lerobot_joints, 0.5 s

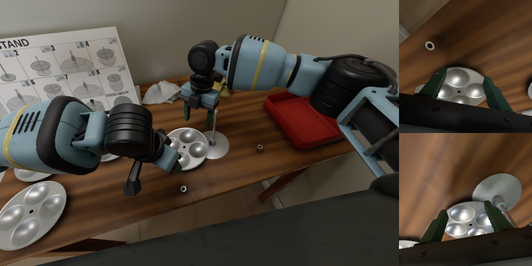R joints 113 21 -89 79 97 -87 -85, 547 -77 62, -16 13 -98, -63 -78 0, 69. L joints 109 27 -88 123 70 -86 57, 409 39 60, 17 -13 -98, 63 78 0, 69. Torso joints 377. Base. Camera 197 -14 470, 58 -12 -80, -20 -98 0
{"right_j1.pos": 113.4, "right_j2.pos": 21.4, "right_j3.pos": -88.5, "right_j4.pos": 78.5, "right_j5.pos": 96.8, "right_j6.pos": -87.0, "right_j7.pos": -84.6, "right_grip.pos": 63, "left_j1.pos": 108.7, "left_j2.pos": 26.9, "left_j3.pos": -87.9, "left_j4.pos": 123.1, "left_j5.pos": 70.2, "left_j6.pos": -86.1, "left_j7.pos": 56.6, "left_grip.pos": 63, "t1.pos": 377.4, "forward.pos": 0.0, "left.pos": 0.0, "turn_left.pos": 0.0}

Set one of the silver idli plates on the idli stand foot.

{"right_j1.pos": 110.7, "right_j2.pos": 21.1, "right_j3.pos": -89.2, "right_j4.pos": 77.5, "right_j5.pos": 94.7, "right_j6.pos": -84.8, "right_j7.pos": -85.1, "right_grip.pos": 63, "left_j1.pos": 105.6, "left_j2.pos": 27.0, "left_j3.pos": -90.2, "left_j4.pos": 121.8, "left_j5.pos": 65.9, "left_j6.pos": -84.1, "left_j7.pos": 56.0, "left_grip.pos": 63, "t1.pos": 377.4, "forward.pos": -0.1, "left.pos": 0.0, "turn_left.pos": 0.0}
